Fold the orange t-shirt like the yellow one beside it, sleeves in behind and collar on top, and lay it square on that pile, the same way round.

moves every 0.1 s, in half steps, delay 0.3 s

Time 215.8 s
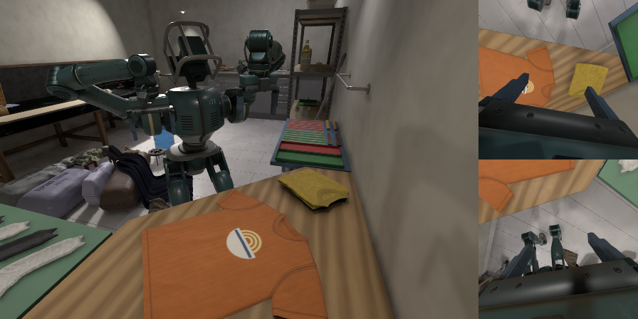C526 R429567429500600500410500457110e358524443 L515552433499600501591500542110e535510505

hold
B505499500
B517495500
B533490500
B544487500
B549486500
B544487500
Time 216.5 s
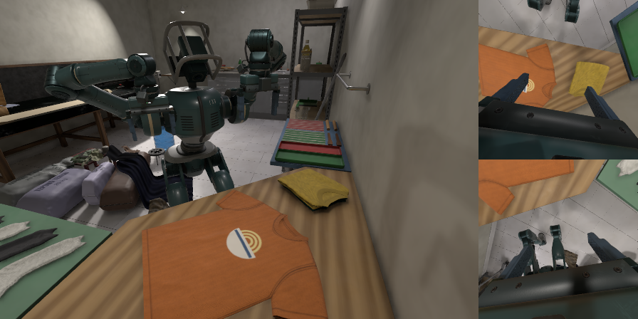C526 R430566422500600500410500457110e359524436 L516552427499600500591500542110e536510498

B533490500
B516495500
hold
hold
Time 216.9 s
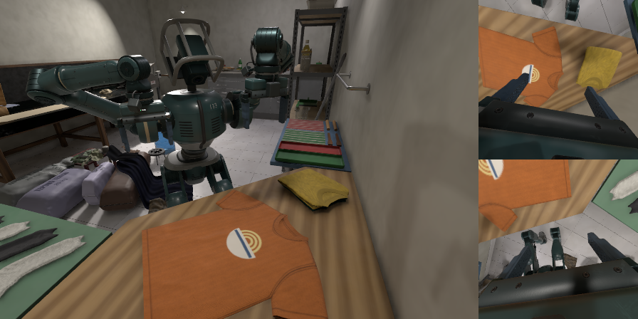C526 R433567403500600500410500457110e362524417 L519553408499600501591500543110e539510479

hold
hold
hold
hold
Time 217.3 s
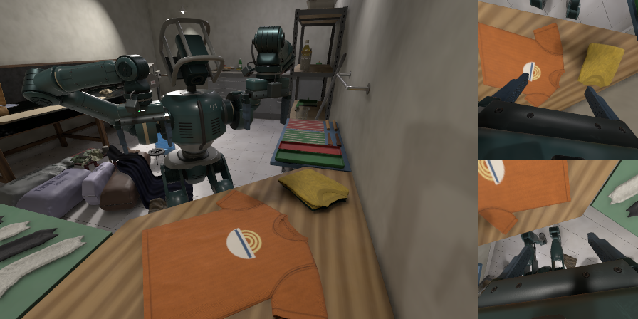C526 R433566403500600500410500457110e362524417 L519552408499600501591500542110e539510479

R499508494500508500500 L500510500500494500500
R500514488500514500495 L501518498500486500495
R500520486500520500500 L503526499500482500500
R501522484500522500491 L503528499500480500491
R500524481500524500500 L503532499500476500500
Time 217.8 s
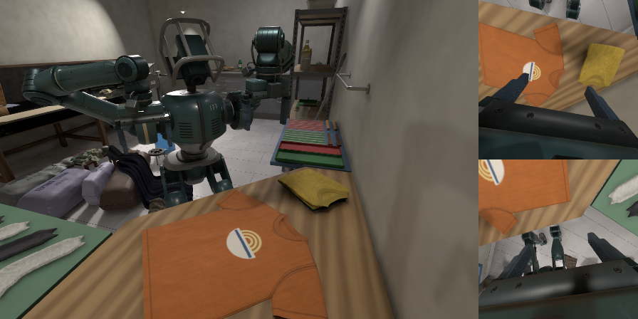C526 R433568402500600500408500461110e362525416 L519553407499600501589500545110e540510479

R499526478500526500496 L502534497500474500496
R499526478500528500500 L504536498500474500500
R499528478500530500496 L504538498500472500496
R501532477500532500500e502502497 L503540499500470500500
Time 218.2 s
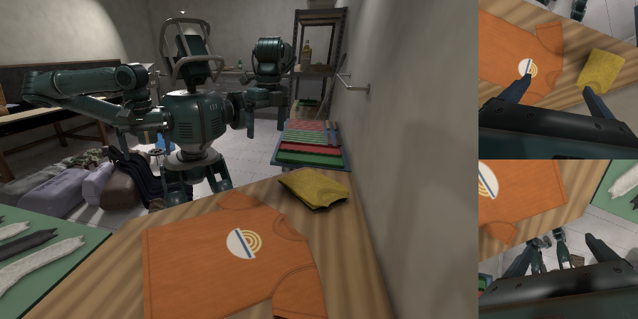C526 R433572398500600500403500476097e362526415 L519560407499600501581500559098e541511479

R499534476500534500495e504500498 L502542497500470500495e514512497
R500532474498534499500 L502544497500468500500
R500532474498534499496 L504544498500468500495
R498534473499536502500 L503546499500466500500e512514496
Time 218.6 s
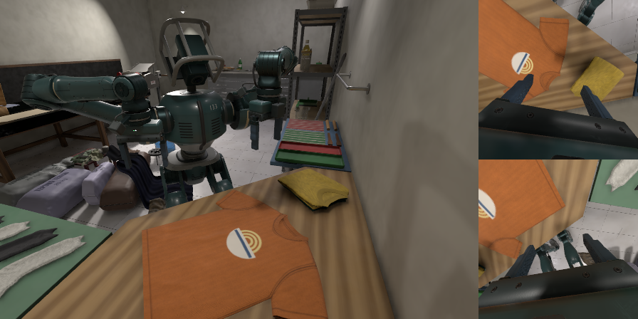C526 R433579393500600501400500498089e362527414 L520568407500600501567500574089e543512478

R500536474500536500495 L503546499498466499495e518520495
R500536474500536500500e506516487 L505546496497466501500e516518493
R500534474500536500495e503522483 L504546498499466502496e513518491
R499536471500538500500e505522484 L504546498500466500500e511516490
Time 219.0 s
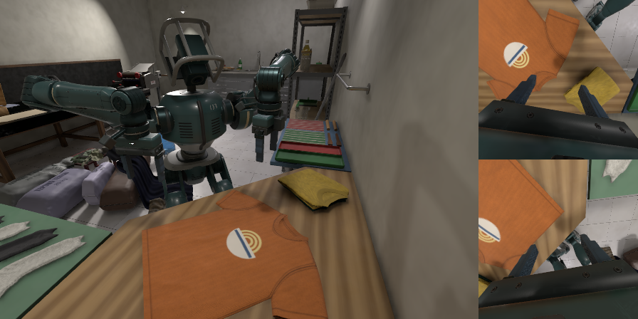C526 R433586388500600500403500524080e364529412 L520577406500600501547500588079e546516477

R501536472498536499495e505520484 L504546498500466500495e511518490
R500536474498536499500e506518487 L504546498500466500500e508516491
R499534476500534500496e506520487 L503546499500468500496e509520489
R500534474500534500500e509518486 L502544497500468500500e508518491
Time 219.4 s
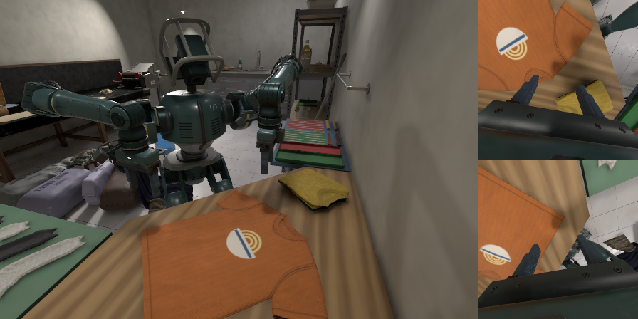C526 R433593382500600500413500549070e365533409 L521587406500600500524500597070e548519475

R500532474500534500496e507514488 L502542497500468500496e511520490
R501532477499532502500e507518488 L504540498498470499500e514526490
R499530478500530500496e504524486 L503540499500472500496e516528493
R501528479500528500500e505522489 L503536499500474500500e510522492
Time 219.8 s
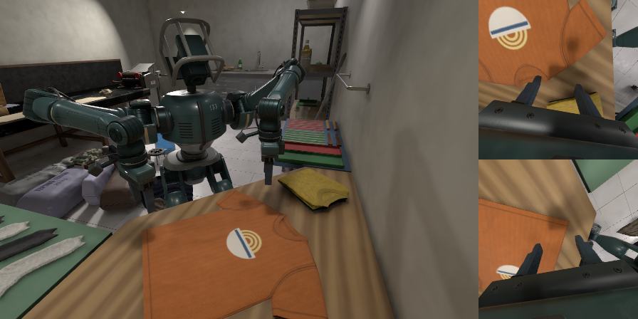C526 R433600377500600500428500569061e366536406 L522597405499600500500500600061e550523473

R499526478498528499500 L501534498500474500497e503512492
R500524481498526499500 L503532499500476500500e500508493
R499522483500524500495 L504530498500478500500e504514493
R500520486500520500500 L501526498500480500500e506516494
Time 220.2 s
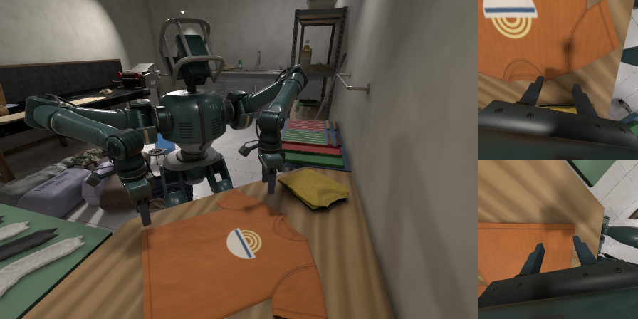C526 R433606372500600501445500583057e368541404 L522604405500600500480500598054e552528471

R500518488500516500500 L501522498500484500500
R500510493500510500500 L501512498498492499500
L501506498498496499497
R500500500
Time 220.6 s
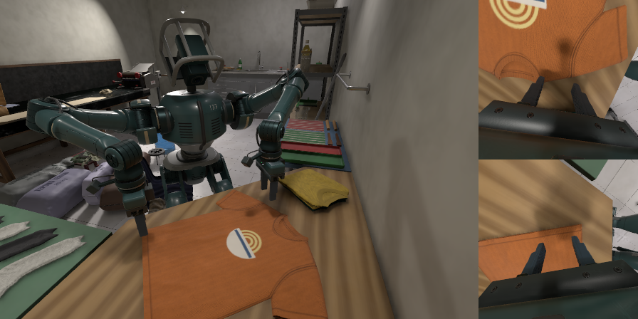C526 R433611369500600500459500591052e369542403 L523611405500600500464499593054e552530470

hold
hold
hold
R503508499 L500508500
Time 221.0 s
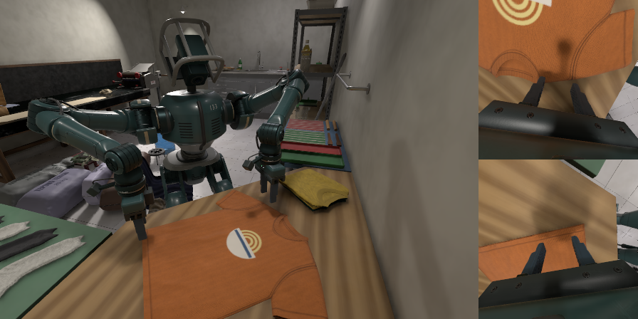C526 R433612368500600500462500592052e369542403 L523612405500600500462500592051e552531469

R504518498 L501518498
R507528497 L503528495502502501500e508524491
R507532497 L504530493e514534490
R508534495497500501500 L504532493
R508530495 L503532495
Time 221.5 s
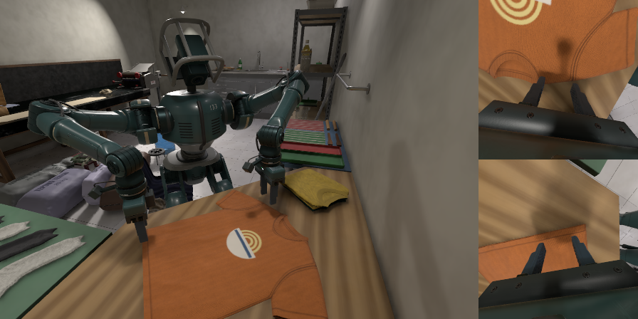C526 R434615368500600500462500592052e370543402 L523615404500600500462500593051e553533468

R507528497 L502528494
R504524498 L502524497
R503514499e500516496 L501512498
Re498508499 L500504500
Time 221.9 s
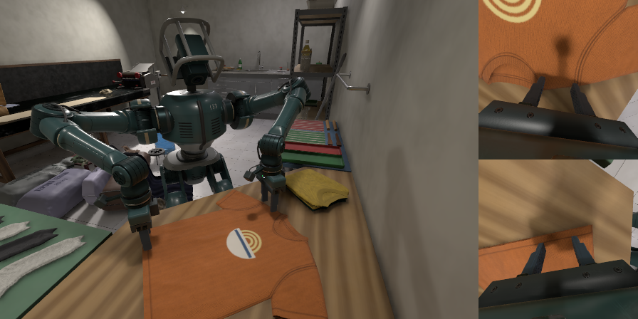C526 R436621367500600499462500592052e373545400 L524621403500600500462500593051e554538466

hold
hold
L500500500
R500502500 L500504500
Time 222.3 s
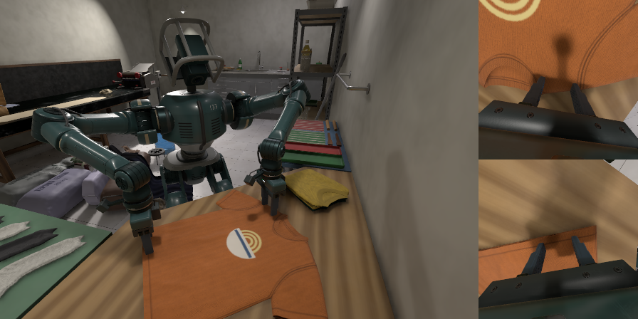C526 R436623367500600499462501592052e373547400 L524623403500600500462500593051e554539466

R500506500 L500506500
R500508500 L500506500
R500508500 L500506500
R500506500 L500508500
R498508499 L500508500
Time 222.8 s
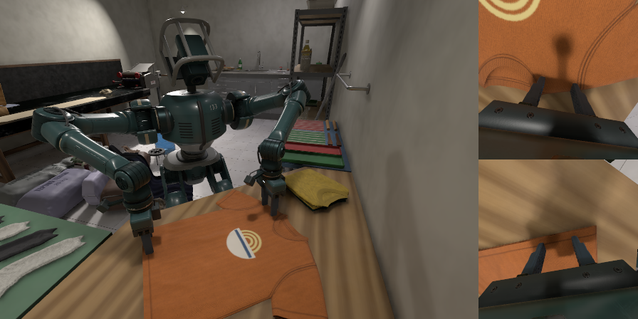C526 R436624367500600499462501592052e373547399 L524624403500600500462500593051e554539466

R498508499 L500508500
L500506500
hold
hold
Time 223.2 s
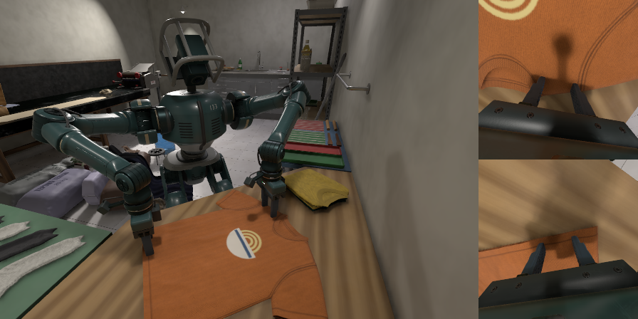C526 R436625367500600499462501592052e373547399 L524625403500600500462500593051e554540465

L500504500
R500508500 L500506500
hold
L500508500
hold
hold
R500508500500500500493 L500508500500500500494
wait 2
R498506499
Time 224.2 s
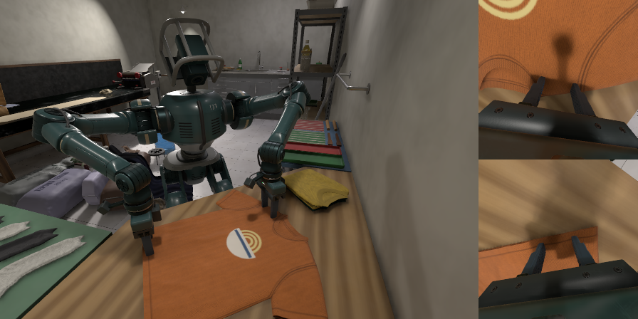C526 R436625367500600499462501592052e373547399 L524626403500600500462500593051e554540465

R498508499500500500493 L501508498500500500493
hold
L502506501
hold
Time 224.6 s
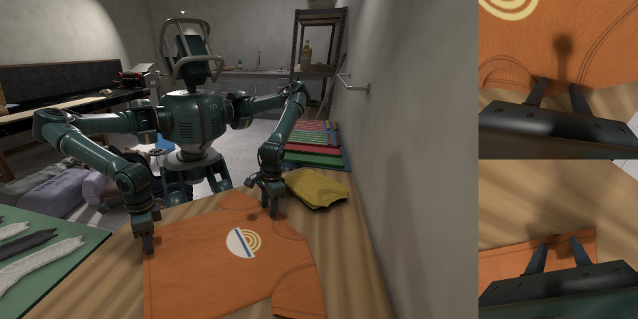C526 R436625367500600499462501592041e373547399 L524626403500600500462500593042e554540465

R500508500500500500493 L502508501501500498493
hold
hold
hold
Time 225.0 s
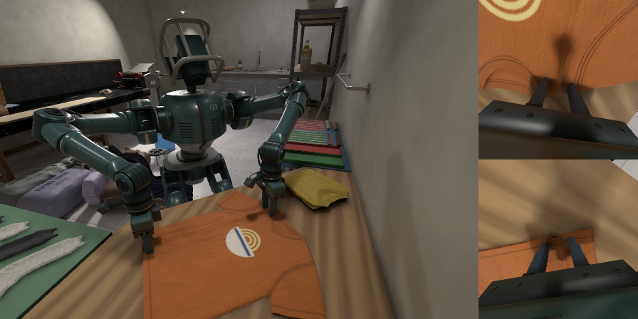C526 R436625367500600499462501592035e373547399 L524626403499600500462500593035e554540465

R498508499502500501493 L501508498502500501493
hold
hold
hold
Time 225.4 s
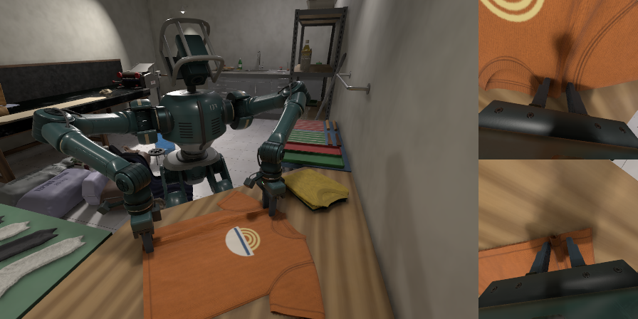C526 R436625367500600499462501592028e373548399 L524626403500600500462500593028e554541465

R498508499500500500493 L502508501500500500493
hold
hold
L502510501
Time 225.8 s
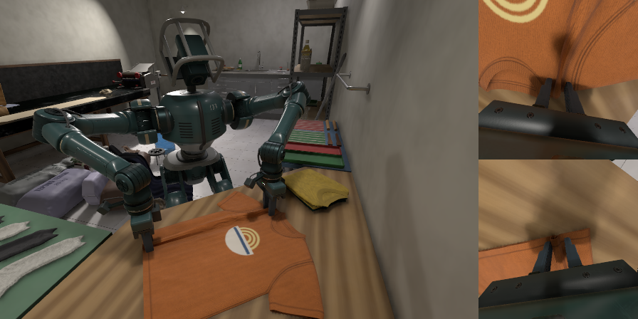C526 R436625367500600500462500592022e373548399 L524626403499600500462500593022e554541465

R498510499500500500492 L502510501501500498493
L502508501
R499508502
hold
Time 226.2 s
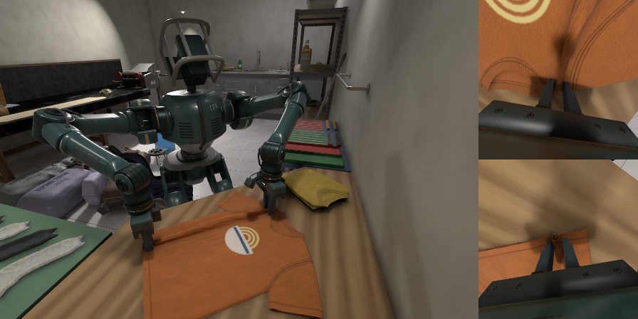C526 R436625367500600499462501592012e373548399 L524626403499600500462500593013e554541465

R497510501502500501496 L501510503502500501495
hold
R498508499 L502508501
hold
hold
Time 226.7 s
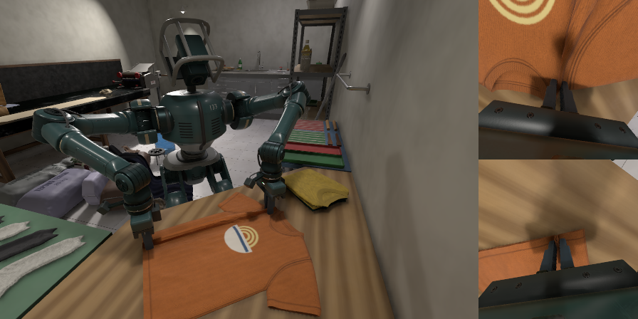C526 R436625367500600500462501592007e373548399 L524626403499600500462500593007e554541465

hold
hold
R498510499 L502510501
hold
hold
hold
R498508499
L502508501
hold
hold
hold
hold
L502510501
hold
R498510499
hold
L502508501
hold
L502510501
R498508499
hold
hold
L502508501
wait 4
L502510501
R498510499
hold
hold
hold
R498508499
L502508501
hold
hold
hold
L502510501
hold
R498510499
hold
L502508501
hold
L502510501
R497508501
hold
hold
L502508501
R498510499
hold
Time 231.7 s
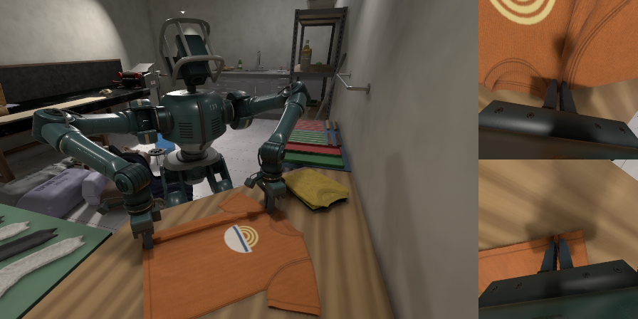C526 R436625367500600500462500592007e373548399 L524626403499600500462500593007e554541465

L502510501501500498500
R498508499
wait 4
L502508501
R498506499 L502506501503500499500
R498504499 L502504501
R498500499 L502500501
R499492497499500502495 L503492499
R502482494 L503482495
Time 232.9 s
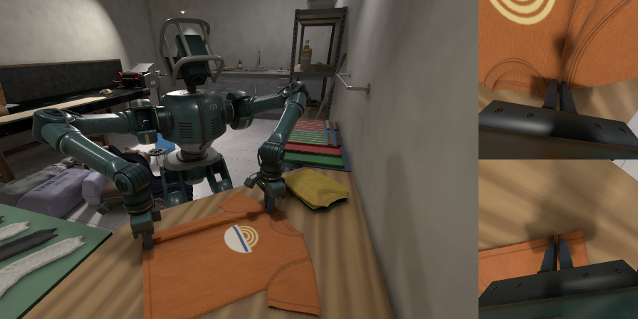C526 R436625367500600500462500592007e373548399 L524626403500600500462500593007e554541465

R504470490500500500500 L504470490
R505462489 L505464489500500500495
R507458485 L507458485
R508454484 L508454484
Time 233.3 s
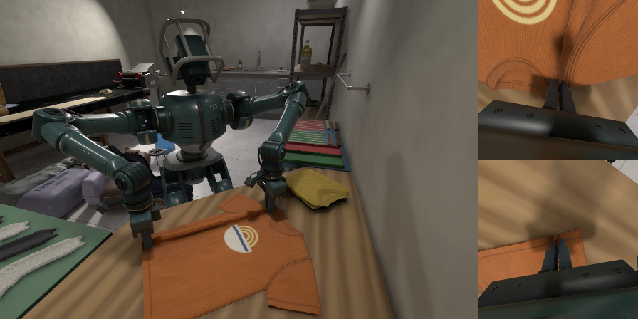C526 R436622366500600500462500592004e373547399 L524623402500600501462499593006e554540465

R509452482 L509450482
R507448481 L507448481
R507448481 L507448481
R507446481 L508448479
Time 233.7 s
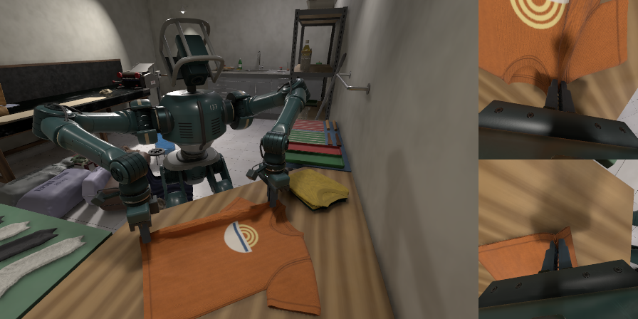C526 R437613363500600500462500592004e375544400 L526614399500600501462499593004e553537466

R510446480e519476503 L510446480
R508448479 L510448480
R507450481 L507450481
R506456483 L506456483
